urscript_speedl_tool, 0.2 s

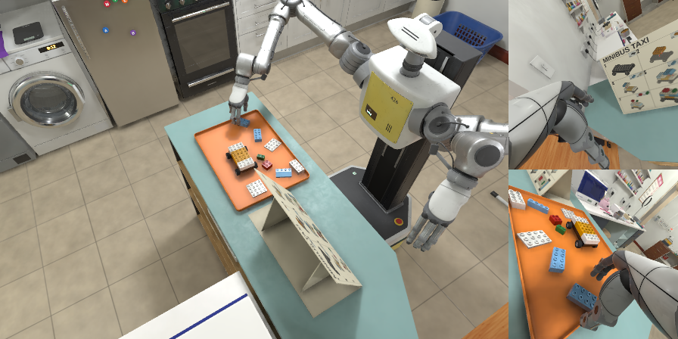R -106 1034 1101, 0 100 0, -43 0 -90, 77, tips 11 4 134, 26 97 135, 7 97 135, -11 44 71. L 408 798 412, 0 100 0, 60 0 80, 104, tips 9 10 133, 25 -112 135, 6 -113 135, -11 -113 131. Base. Camera 1089, -4 79 61, 100 5 0

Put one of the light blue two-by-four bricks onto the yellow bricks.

speedl(in_tool([0.000, -0.001, 0.019, 0.00, 0.00, 0.00]), a=5) # right
rq_move(78) # right
set_thumb([0.007, 0.022, 0.000]) # right
set_index([0.002, -0.018, 0.000]) # right
set_middle([0.002, -0.023, 0.000]) # right
set_ring([0.000, 0.000, 0.000]) # right
speedl(in_tool([0.000, 0.000, 0.000, 0.00, 0.00, 0.00]), a=5) # left
rq_move(0) # left
set_thumb([0.000, 0.000, 0.000]) # left
set_index([0.000, 0.000, 0.000]) # left
set_middle([0.000, 0.000, 0.000]) # left
set_ring([0.000, 0.000, 0.000]) # left
set_base([0.000, 0.000, 0.00])
